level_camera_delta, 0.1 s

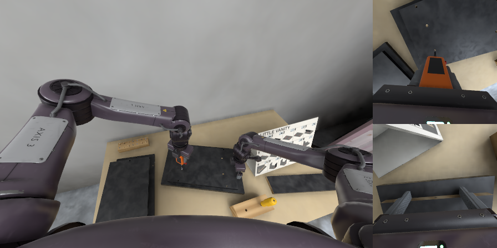R 312 764 286, 18 98 -2, -11 0 -99, 110. L -29 598 274, -1 100 -3, 88 -1 -48, 42. Base. Head 0 50. Camera 1570, 0 77 64, 100 0 0

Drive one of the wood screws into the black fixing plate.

R498500501500500500500 L500504500500500500490 B500500500
